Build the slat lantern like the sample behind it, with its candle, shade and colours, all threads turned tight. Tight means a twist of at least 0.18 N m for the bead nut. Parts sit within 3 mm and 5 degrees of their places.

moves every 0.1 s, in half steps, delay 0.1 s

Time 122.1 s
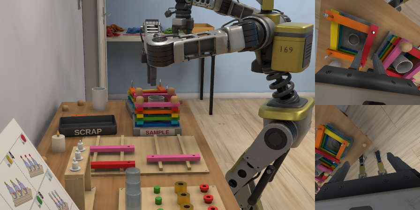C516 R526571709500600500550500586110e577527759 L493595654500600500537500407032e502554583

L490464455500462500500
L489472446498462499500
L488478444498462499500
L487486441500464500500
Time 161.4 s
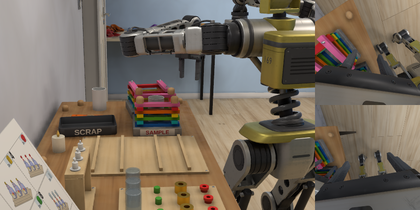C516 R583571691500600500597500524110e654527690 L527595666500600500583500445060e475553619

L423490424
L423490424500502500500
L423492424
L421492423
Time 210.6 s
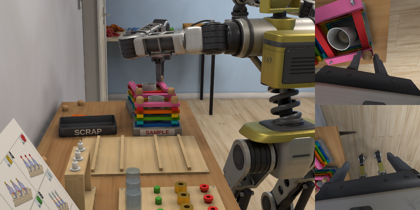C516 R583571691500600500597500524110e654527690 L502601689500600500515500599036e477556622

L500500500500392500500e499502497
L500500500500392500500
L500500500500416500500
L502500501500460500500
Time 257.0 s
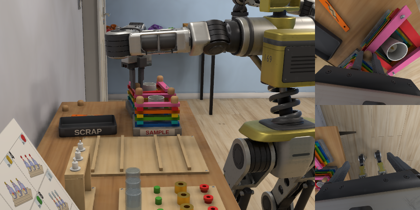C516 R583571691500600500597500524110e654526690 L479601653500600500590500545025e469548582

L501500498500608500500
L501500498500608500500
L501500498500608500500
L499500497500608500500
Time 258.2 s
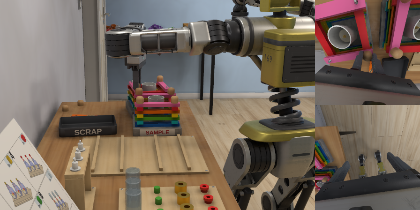C516 R583571691500600500597500524110e654526690 L479601653500600500470500405025e469548582

L498500499500608500500
L498500499502608501500
L499500502502608501500
L499500502500600500500
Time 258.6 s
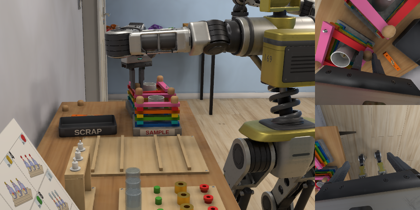C516 R583571691500600500597500524110e654526690 L479601653500600500410500456025e469548582

L499500502500564500500
hold
hold
hold
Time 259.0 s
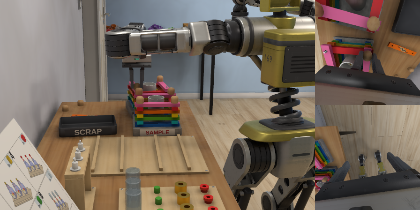C516 R583571691500600500597500524110e654526690 L479601653500600500400500493025e469548582

L500500500500500500510
hold
hold
hold
L500500500500476500500
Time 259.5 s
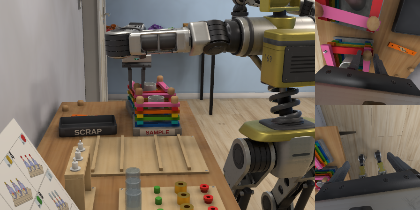C516 R583571691500600500597500524110e654526690 L479601653500600500400500493035e469548582

L500500500500432500500
L500500500500402500500
L500500500500394500500
L500500500500392500500
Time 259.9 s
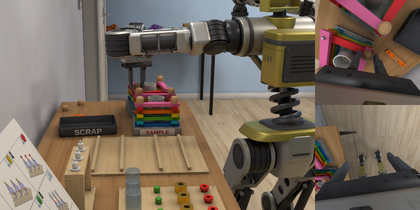C516 R583571691500600500597500524110e654526690 L479601653500600500417500444035e469548582

L499500502500392500500
L500500500500392500500
L500500500500392500500
L500500500500392500500
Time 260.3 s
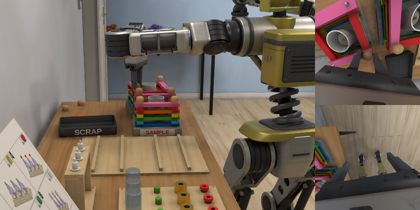C516 R583571691500600500597500524110e654526690 L479601653501600500484500401035e469548582

L500500500500392500500
L500500500500392500500
L500500500498392499500
L500500500498392499500
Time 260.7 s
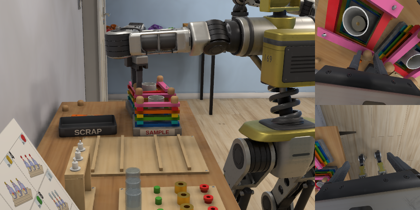C516 R583571691500600500597500524110e654526690 L479601653500600500552500415035e469548582

L502500501500392500500
L500500500500392500500e497494501
L500500500500392500500
L500500500500392500500
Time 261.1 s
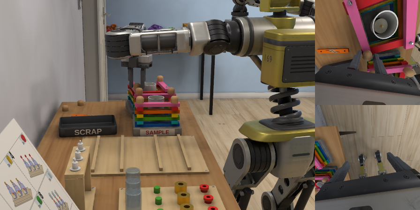C516 R583571691500600500597500524110e654526690 L479601653500600500598500480035e469548582

L501502498500392500500
L500500500500392500500
L500500500500392500500
L500500500500392500500
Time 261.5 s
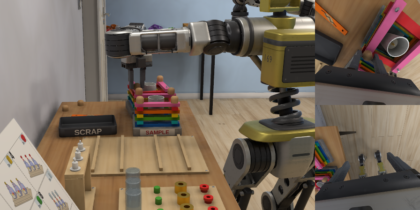C516 R583571691500600500597500524110e654526690 L479601653500600500582500557035e469548582

L500500500500392500500
L500500500500392500500
L500500500501392498500
L500500500501392498500
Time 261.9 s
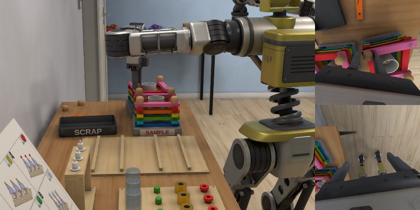C516 R583571691500600500597500524110e654526690 L479601653500600500505500600035e469548582

L500500500500392500500
L499500502500392500500
L500500500500392500500
L500500500500416500500
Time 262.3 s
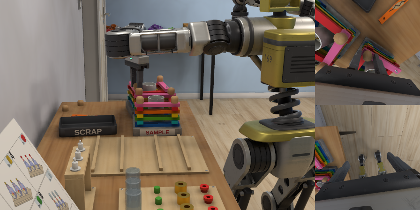C516 R583571691500600500597500524110e654526690 L479601653500600500431500572035e469548582

L500500500500460500500
hold
hold
L500500500500500500464
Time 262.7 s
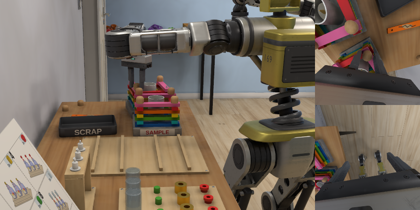C516 R583571691500600500597500524110e654526690 L479601653500600500413500550035e469548582

hold
hold
hold
L500500500500524500500
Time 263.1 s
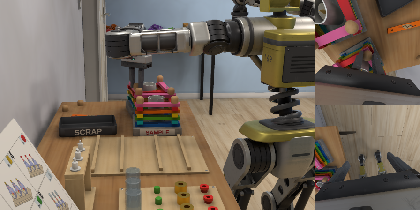C516 R583571691500600500597500524110e654526690 L479601653500600500413500550026e469548582

L500500500500568500500
L500500500500598500500
L500500500500606500500
L500500500500608500500
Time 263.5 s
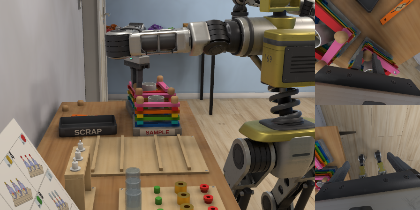C516 R583571691500600500597500524110e654526690 L479601653500600500460500591026e469548582

L500500500500608500500
L500500500500608500500e498494499
L500500500500608500500
L500500500500608500500
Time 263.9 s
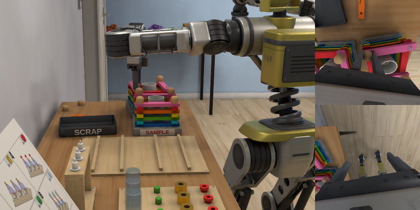C516 R583571691500600500597500524110e654526690 L479601653500600500529500596026e469548582

L500500500500608500500
L500500500500608500500
L500500500500608500500
L500500500500608500500
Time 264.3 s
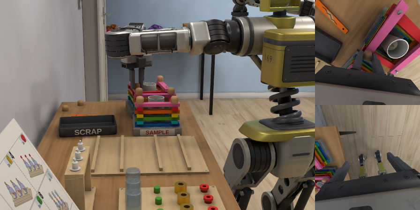C516 R583571691500600500597500524110e654526690 L479601653500600500589500545026e469548582

L500500500500608500500
L500500500500610500500
L500500500501610498500
L500500500501608498500
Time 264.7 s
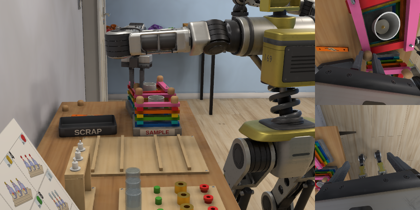C516 R583571691500600500597500524110e654526690 L479601653500600500594500465026e469548582

L500500500500608500500
L500500500500608500500
L500500500500608500500
L500500500500608500500
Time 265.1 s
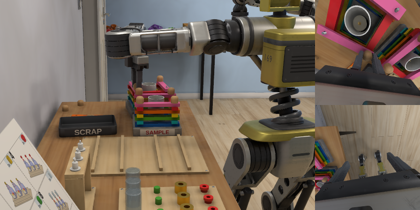C516 R583571691500600500597500524110e654526690 L479601653500600500530500405026e469548582

L500500500500608500500
L500500500500610500500
L500500500500610500500
L500500500500612500500
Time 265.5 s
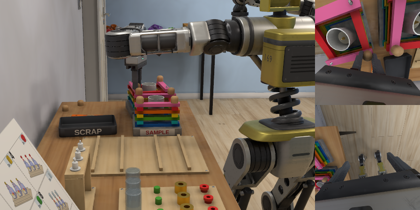C516 R583571691500600500597500524110e654526690 L479601653500600500462500408026e469548582

L500500500500612500500
L500500500500612500500
L500500500500610500500
L500500500500586500500
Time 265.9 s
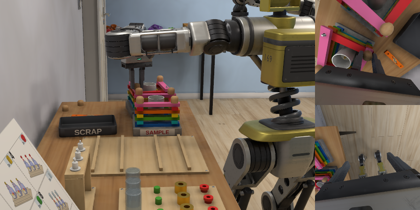C516 R583571691500600500597500524110e654526690 L479601653500600500407500464026e469549582

L501500498500544500500
hold
L500500500
hold
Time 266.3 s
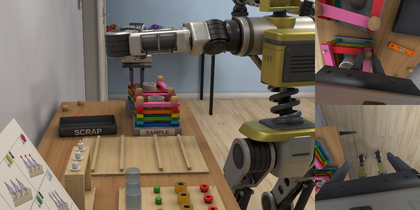C516 R583571691500600500597500524110e654526690 L479601653500600500400500492026e469548582

L500500500500502500510
hold
hold
hold
L500490500
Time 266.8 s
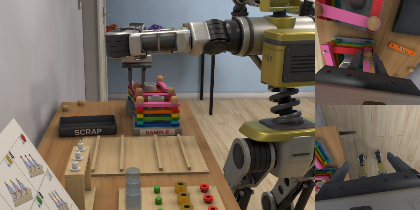C516 R583571691500600500597500524110e654526690 L479601653500600500400500493036e469548582

L500472500
L500460500
L500460500
L500472500
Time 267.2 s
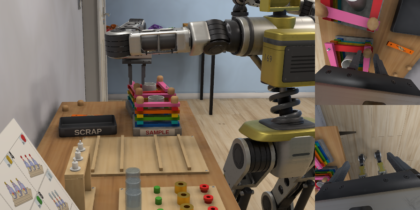C516 R583571691500600500597500524110e654526690 L479596653500600500400500493036e469548582

hold
L500498500
hold
L500500500
B504500499
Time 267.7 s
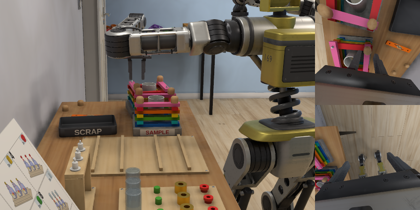C516 R583571691500600500597500524110e654526690 L479592653500600500400500493036e469548583

B515500497
B530500494
B544500491
B553499488
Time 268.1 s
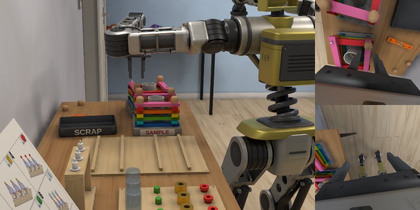C516 R582571699500600500597500523110e653526700 L478592663500600500400500494036e466548596

B557499488
B554499489
B546500490
B534500492
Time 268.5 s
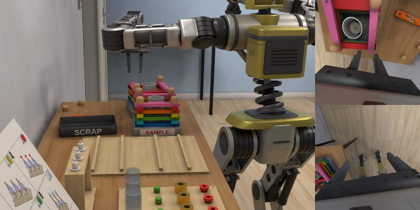C516 R580571721500600500598500520110e652526717 L475592688500600500400500497036e462548618

B520500496
hold
hold
hold
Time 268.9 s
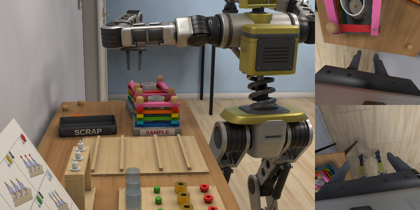C516 R580571731500600500598500519110e651526725 L474592700500600500400500499036e460548629

hold
hold
hold
L500500500500456500500
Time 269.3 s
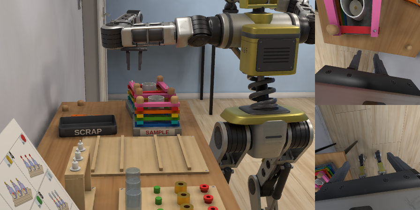C516 R580571731500600500598500519110e651526725 L474592699500600500400500499036e460548629

L500500500500410500500
L500500500500394500500
L500500500500392500500
L500500500500392500500
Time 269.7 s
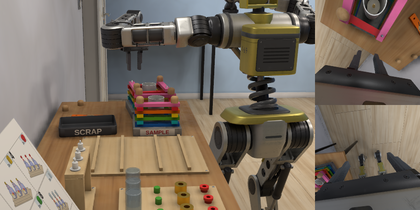C516 R580571731500600500598500519110e651526725 L474592699500600500420500440036e460548629

L500500500500392500500
L500500500500392500500
L500500500500392500500
L500500500500392500500
